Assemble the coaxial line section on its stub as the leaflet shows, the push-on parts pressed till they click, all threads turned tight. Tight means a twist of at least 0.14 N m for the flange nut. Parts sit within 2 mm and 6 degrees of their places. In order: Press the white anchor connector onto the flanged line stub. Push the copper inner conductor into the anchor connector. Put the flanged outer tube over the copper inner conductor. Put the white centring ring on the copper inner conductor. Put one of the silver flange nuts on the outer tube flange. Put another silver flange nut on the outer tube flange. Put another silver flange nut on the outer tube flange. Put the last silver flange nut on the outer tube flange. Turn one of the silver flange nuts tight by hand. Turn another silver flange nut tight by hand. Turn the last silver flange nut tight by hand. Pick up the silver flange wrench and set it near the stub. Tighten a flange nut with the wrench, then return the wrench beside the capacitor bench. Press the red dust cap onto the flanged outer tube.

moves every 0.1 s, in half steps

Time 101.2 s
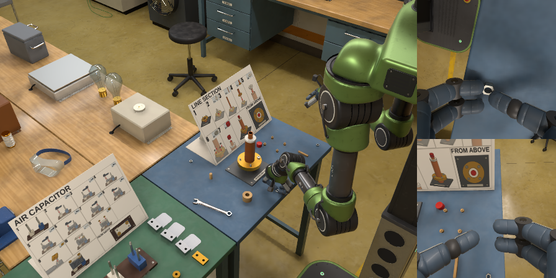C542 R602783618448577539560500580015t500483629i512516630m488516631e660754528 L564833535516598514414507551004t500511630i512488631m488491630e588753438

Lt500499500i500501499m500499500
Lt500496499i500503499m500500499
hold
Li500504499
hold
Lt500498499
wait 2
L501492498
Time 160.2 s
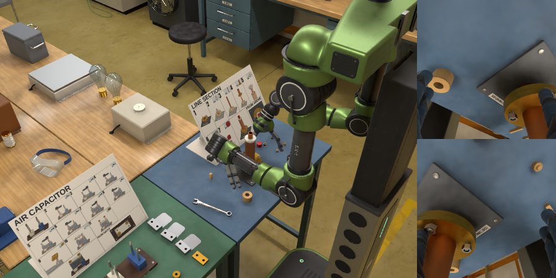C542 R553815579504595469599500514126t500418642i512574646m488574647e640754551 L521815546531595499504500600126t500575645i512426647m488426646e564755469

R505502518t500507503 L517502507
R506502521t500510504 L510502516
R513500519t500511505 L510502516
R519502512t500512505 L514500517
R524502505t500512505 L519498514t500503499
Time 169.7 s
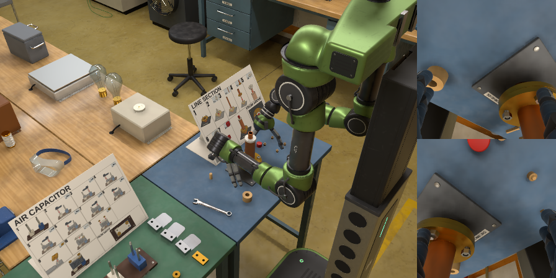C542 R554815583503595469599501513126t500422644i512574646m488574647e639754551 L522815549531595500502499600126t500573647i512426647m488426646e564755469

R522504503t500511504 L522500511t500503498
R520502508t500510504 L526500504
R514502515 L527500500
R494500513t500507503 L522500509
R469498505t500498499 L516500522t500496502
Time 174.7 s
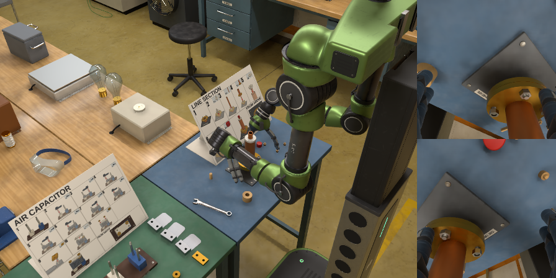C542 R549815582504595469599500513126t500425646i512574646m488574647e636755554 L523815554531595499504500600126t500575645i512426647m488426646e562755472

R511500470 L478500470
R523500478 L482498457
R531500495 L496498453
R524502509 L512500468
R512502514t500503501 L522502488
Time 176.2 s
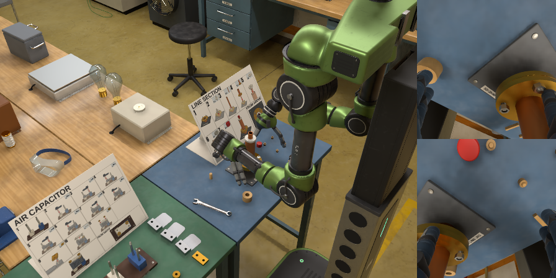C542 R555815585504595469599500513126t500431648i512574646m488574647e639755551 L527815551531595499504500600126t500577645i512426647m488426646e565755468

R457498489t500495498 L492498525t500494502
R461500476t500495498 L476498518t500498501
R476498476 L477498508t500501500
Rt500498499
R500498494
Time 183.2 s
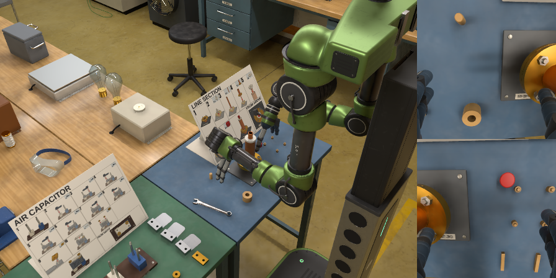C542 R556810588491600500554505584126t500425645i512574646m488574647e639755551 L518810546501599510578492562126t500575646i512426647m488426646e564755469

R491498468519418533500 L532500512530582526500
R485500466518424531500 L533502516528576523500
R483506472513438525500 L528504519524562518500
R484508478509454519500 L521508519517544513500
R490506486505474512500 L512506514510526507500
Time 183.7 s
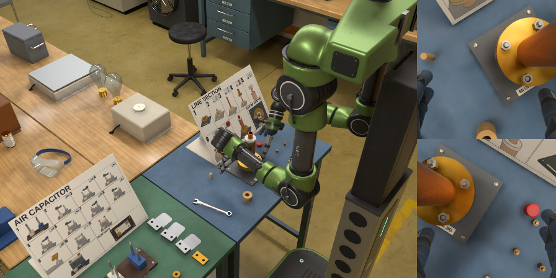C542 R552811582470596501507501600126t500425645i512574646m488574647e641754550 L524811551496596529599499516126t500575646i512426647m488426646e566754467

R496504493
hold
hold
hold
R498506499 L501506502
R492512498 L502514507
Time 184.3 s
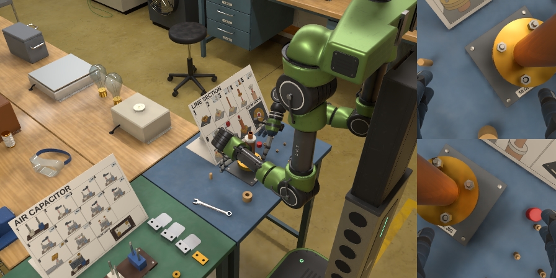C542 R551812582469595501504500600126t500425645i512574646m488574647e641754550 L524812551496595531599500513126t500575646i512426647m488426646e566754467

R489518497 L501520511
R492518498 L500520513
R507512511 L496514522
R522504525 L491506529
R522502538 L482502519
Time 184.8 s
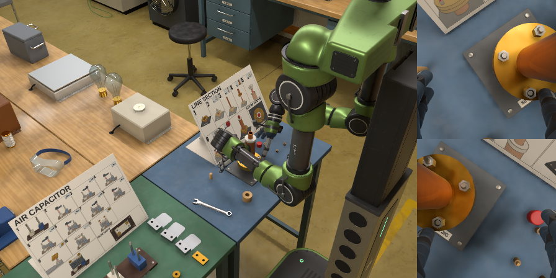C542 R551815584469595501504500600126t500425645i512574646m488574647e640754551 L523815556496595531599500513126t500575646i512426647m488426646e563755470

R508500542 L475502501
R491500529 L479500487
R481500509 L491500483
R484502491 L496500480
R492500485 L494500479t500493503
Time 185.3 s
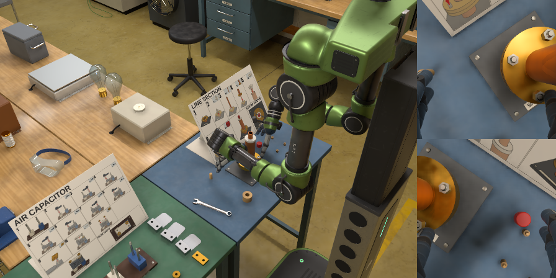C542 R551816589470595501504501600126t500426645i512574646m488574647e636755553 L520815555497595531599499513126t500581643i512426647m488426646e562755471

R493498483t500499500 L489500482t500491503
R491498481 L486500485t500490504
R486498483t500496499 L481500492t500489504
R481500488 L478500496t500489505
R476500495t500495498 L480498492t500488505
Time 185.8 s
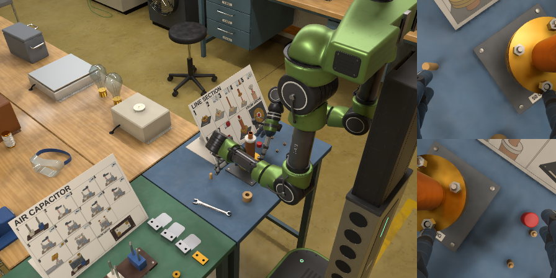C542 R550816586470595500503501600126t500425646i512574646m488574647e637755553 L518816552497595530599499512126t500578644i512426647m488426646e562755471

R473498498 L486496485t500489505
R476496491 L508498486t500493503
R486496479t500505502 L532498491t500501500
R509498476t500506503 L543498509t500506498
R532498483t500504502 L542498525t500507497
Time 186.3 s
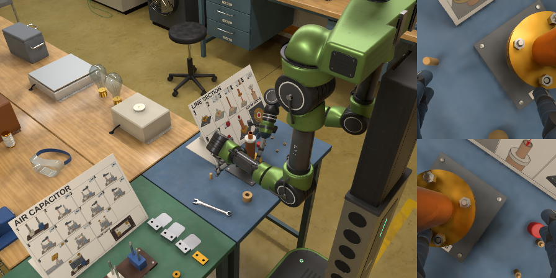C542 R546815583470595501504500600126t500423645i512574646m488574647e636755553 L520815550496595530599500513126t500570648i512426647m488426646e565755469

R543498503 L524498537
R539498522500500500500 L505500539
R522498538 L482500524
R506500544 L472502502
R489502530 L477502487
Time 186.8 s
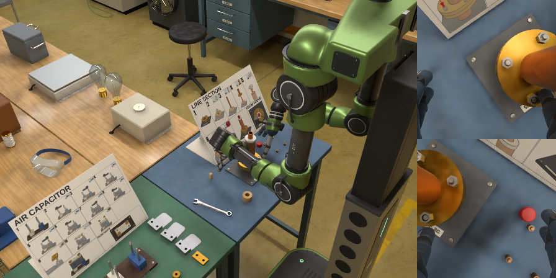C542 R552815588469595501504500600126t500425646i512574646m488574647e638755552 L521815557496595530599500513126t500577645i512426647m488426646e561755472

R481502509 L491500483
R486502490 L498500480t500494503
R494498484 L496500478t500492504
R493498481 L491500481t500491504
R491500481t500496498 L484500485t500490504
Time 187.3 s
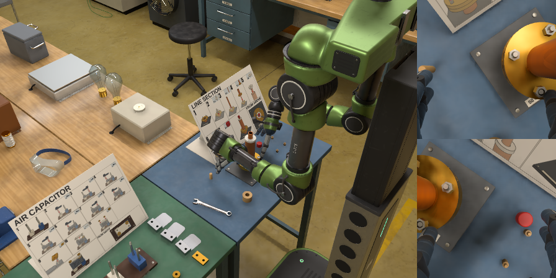C542 R551815588470595501503500600126t500429647i512574646m488574647e636755553 L520815553497595531599499514126t500580643i512426647m488426646e563755471

R486500483 L480500492t500489505
R481500488t500494497 L478500496t500489505
R477500493t500495498 L480498492t500488505
R473498498 L488498486
R476496489 L508498486t500493503
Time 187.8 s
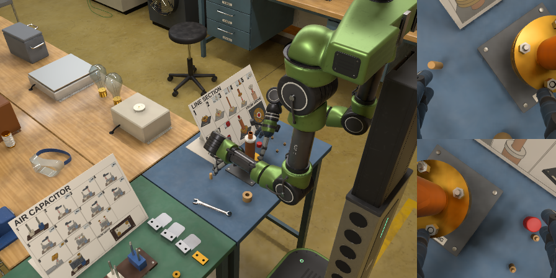C542 R548816585470595500502500600126t500419643i512574646m488574647e635755554 L517815551497595531599499513126t500571647i512426647m488426646e562755471

R486496479t500504502 L530498492t500499500
R509498476t500506503 L543498509t500505498
R532498483 L543498524t500507497
R543498503 L526498537
R539498522 L505500539t500504498
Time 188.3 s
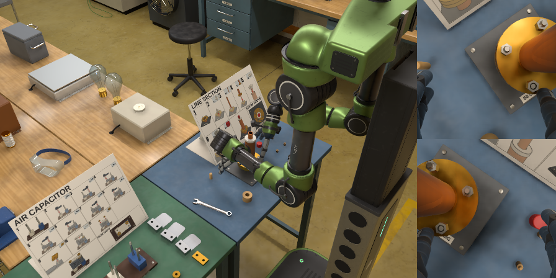C542 R550815582470595501504500600126t500424645i512574646m488574647e639755552 L523815554496595530599500513126t500574646i512426647m488426646e564755469

R521498540 L482500524t500501499
R504500543 L470502501
R489502528 L477502487
R481502507 L491502483t500498501
R486500490 L498500479t500494503
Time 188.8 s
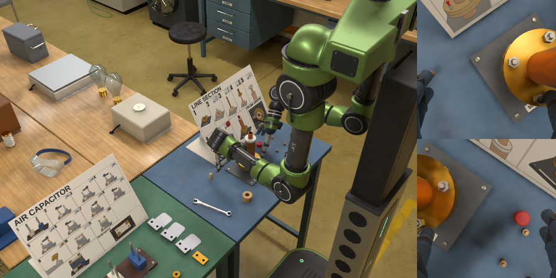C542 R551816589469595501504501600126t500425646i512574646m488574647e636755553 L520816556497595531599499513126t500581642i512426647m488426646e562755472

R494498484 L496500478t500492504
R493498483 L491500481t500491505
R489500482 L486500485t500490505
R486500485t500496498 L480500492t500489505
R483500488t500495498 L478500496t500489505
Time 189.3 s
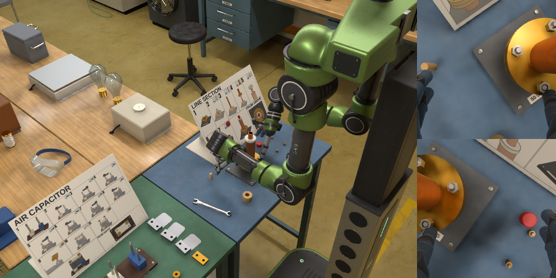C542 R550815586470595500503500600126t500428647i512574646m488574647e637755553 L519816552497595530599499513126t500579644i512426647m488426646e562755471

R477500493 L480498492t500488505
R472498496t500495498 L488496486
R474496488 L508498486
R484496478t500504501 L530500492t500499500
R508498475t500505502 L543498509t500505498
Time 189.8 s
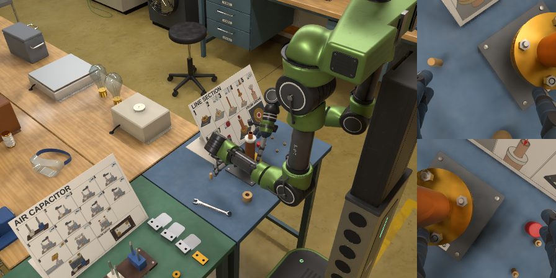C542 R545815584470595501503500600126t500421644i512574646m488574647e635755554 L518815550496595531599499513125t500568649i512426647m488426646e564755470

R529498480t500504501 L544498522t500507497
R531498488t500502501 L530498519
L515500511t500504498
Lt500501499
hold
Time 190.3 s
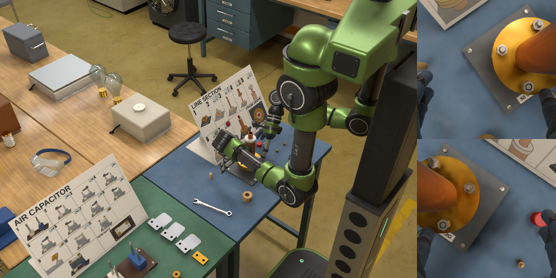C542 R549815581469595501504500600126t500425645i512574646m488574647e639755552 L524815553496595530599500513126t500575645i512426647m488426646e564755469

hold
hold
hold
hold
R502498499
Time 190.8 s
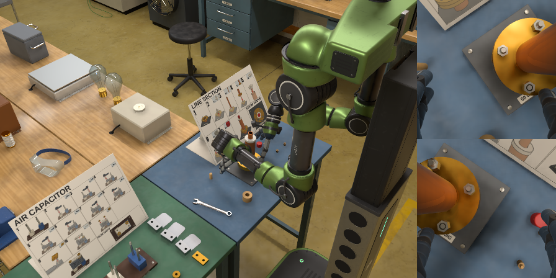C542 R549815581469595501504500600126t500425645i512574646m488574647e639755551 L524815553496595531599500513126t500575645i512426647m488426646e565755469

R508498507 L498498508
R521498521 L493498523
R523500534 L484500524
R514500544 L476502511
R499500537 L477502493
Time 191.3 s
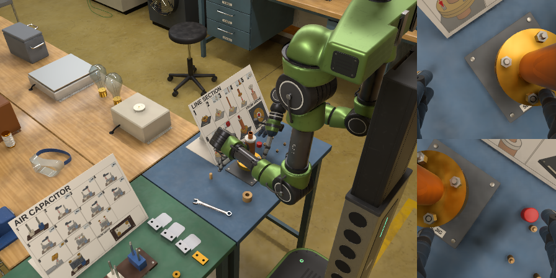C542 R552815587469595501504500600126t500425645i512574646m488574647e639755552 L521815557496595530599500513126t500575645i512426647m488426646e562755472

R484500518 L486500485
R484502497 L495500482t500496502
R490500486 L496500480t500494503
R493500483 L494500479t500492504
R491500481 L487500481t500491504
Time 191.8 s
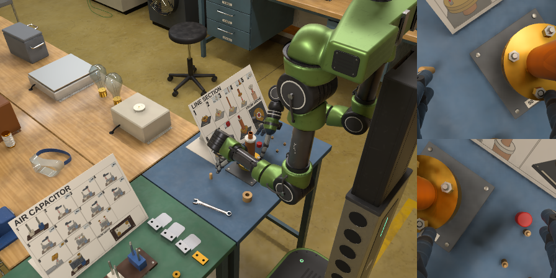C542 R551815588470595500503501600126t500427646i512574646m488574647e636755553 L520815554497595531599499513126t500580643i512426647m488426646e562755471

R487500481t500497499 L483500488t500490505
R484498485 L479500494t500489505
R480498492t500497499 L479500494
R475500499 L483498488t500488505
R476498497 L498498487
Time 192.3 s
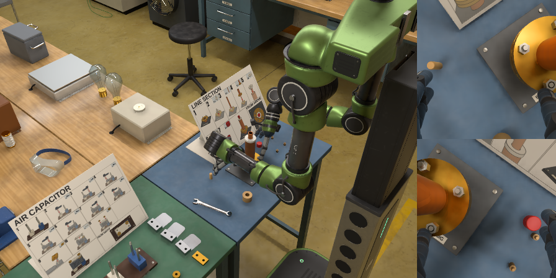C542 R548816585470595500502500600126t500420643i512574646m488574647e636755554 L517815551497595531599499512126t500573646i512426647m488426646e562755472

R480496483t500504502 L521498487t500495502
R497496476t500506503 L538498499t500504498
R522498477t500506503 L545498516t500506497
R540498491t500503501 L534498531t500506497
R544498513t500501500 L515498540
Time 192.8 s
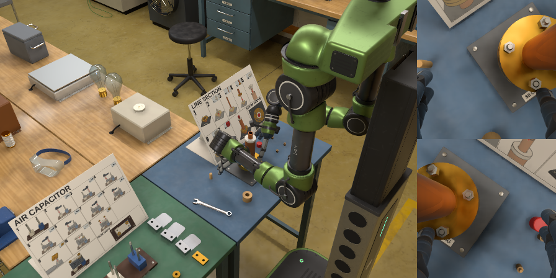C542 R549815582470595501504500600126t500426646i512574646m488574647e638755552 L523815553496595530599500513126t500573646i512426647m488426646e564755469

R532498533 L492500533
R511500545 L475502513
R495502538t500499500 L475504494
R482502518 L486502485
R484502497 L496500480t500496502
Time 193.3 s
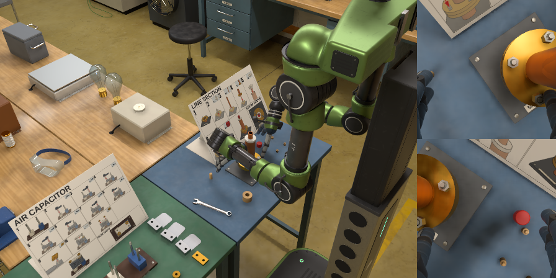C542 R551816590469595501504501600126t500425646i512574646m488574647e637755553 L520816556497595531599499513126t500581643i512426647m488426646e562755472

R492498485 L498498479t500493504
R493498481 L494500479t500492504
R491500481 L486500483t500491504
R486500483t500497498 L483500488t500491504
R483500487t500496498 L479500494t500490504
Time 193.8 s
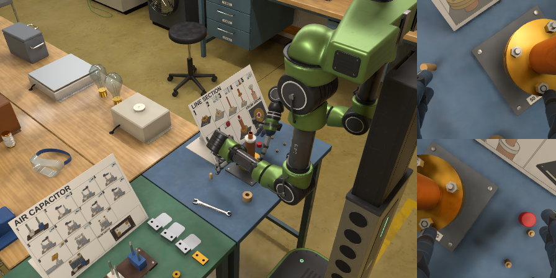C542 R550815587470595500503501600126t500427647i512574646m488574647e637755553 L519815552497595531599499513126t500580643i512426647m488426646e562755471

R480500492t500496498 L479500494t500489505
R476498497 L481498486t500488505
R475498494 L496498484
R478496483t500504501 L521498487t500497501
R497496476t500506502 L539498501t500504498
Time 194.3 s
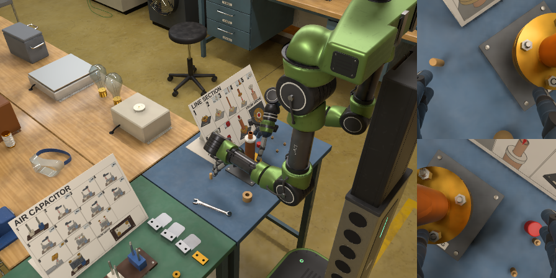C542 R546815584470595501503500600126t500421643i512574646m488574647e635755554 L517815550497595531599499513125t500568648i512426647m488426646e563755470

R522496477t500505502 L547498518t500506497
R540498491 L534498531t500505498
R542498513 L516498538t500503499
R532500533 L493500531
R513500546 L475502513
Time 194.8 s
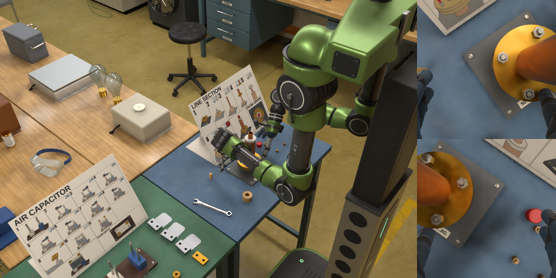C542 R552815584469595501504500600126t500425645i512574646m488574647e639754551 L523815556496595530599500513126t500575646i512426647m488426646e562755471

R495502538t500499500 L473504494
R482500518 L484502485
R484502497 L495500482
R492500485 L498500479t500493503
R493498481 L494500479t500492504
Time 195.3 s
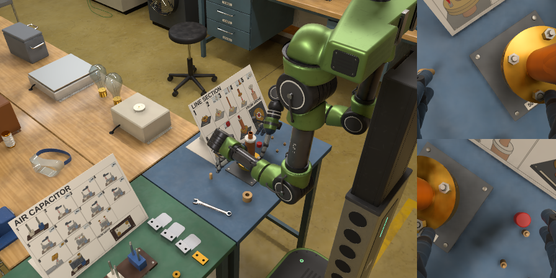C542 R551815589470595501503501600126t500426646i512574646m488574647e636755554 L520816555496595531599499514126t500580643i512426647m488426646e562755471

R492500479 L487500481t500491504
R487500481 L483500487t500490504
R483500487t500497499 L479500494t500489504
R479498494 L479500494t500489504
R475498499 L483498488t500490504
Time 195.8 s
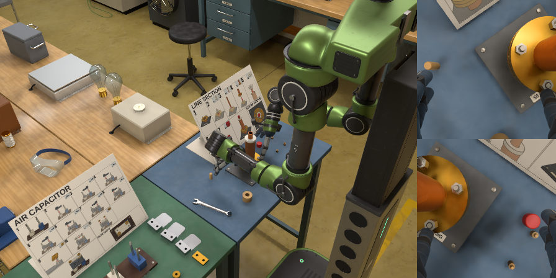C542 R549816585470595500502500600126t500422644i512574646m488574647e636755553 L518815551497595531599499512126t500575645i512426647m488426646e562755472

R476498497 L498498485
R480498483t500504502 L521498487t500496502
R497496476t500506503 L540498500t500504499
R522496477t500506503 L547498518t500506498
R532496485t500503501 L537498524
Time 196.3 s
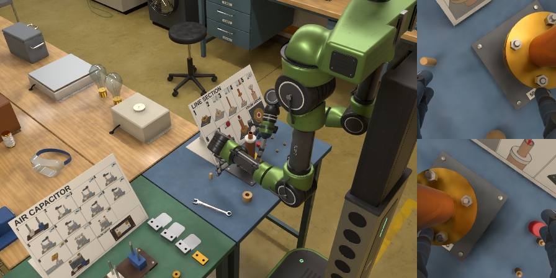C542 R546815582470595501504500600126t500425646i512574646m488574647e637755553 L521815551496595530599500513126t500572647i512426647m488426646e565755469

R523498492t500501500 L522498517
Rt500499499
hold
hold
hold
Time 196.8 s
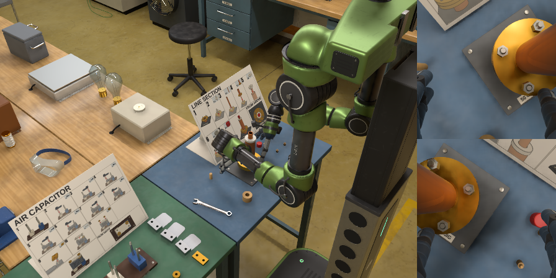C542 R549815582470595501504500600126t500425645i512574646m488574647e639755552 L524815553496595530599500513126t500574646i512426647m488426646e564755469

hold
hold
R515500513 L498500514
R525500527 L490500526
R521500540 L479500521
